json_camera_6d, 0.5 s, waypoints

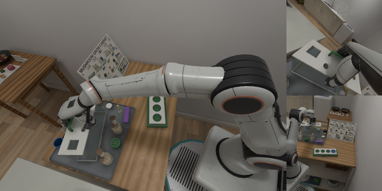R -315 142 650, -4 57 82, -100 -4 -3, 109, tips 21 3 177, 29 138 180, 6 129 178, -18 130 172, -38 129 154. Base. Camera 791, -4 -57 -82
{"arm": {"position": [-0.315, 0.142, 0.650], "rotation": [-0.013, 0.821, -0.571, -0.999, -0.036, -0.029], "gripper": 0.109, "thumb": [0.021, 0.003, 0.177], "index": [0.029, 0.138, 0.180], "middle": [0.006, 0.129, 0.178], "ring": [-0.018, 0.130, 0.172], "little": [-0.038, 0.129, 0.154]}, "base": [0.000, 0.000, 0.000]}

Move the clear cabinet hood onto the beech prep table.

{"arm": {"position": [-0.318, 0.085, 0.567], "rotation": [-0.012, 0.822, -0.569, -0.999, -0.039, -0.034], "gripper": 0.094, "thumb": [0.022, 0.035, 0.176], "index": [0.029, 0.129, 0.182], "middle": [0.006, 0.120, 0.177], "ring": [-0.018, 0.131, 0.173], "little": [-0.040, 0.135, 0.151]}, "base": [0.000, 0.000, -0.001]}
